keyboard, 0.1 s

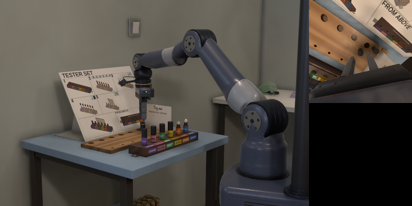R -49 358 1830, -1 100 -1, -20 1 98, 36. Base. Camera 1240, 0 16 99, 100 0 0

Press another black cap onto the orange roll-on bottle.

> f1
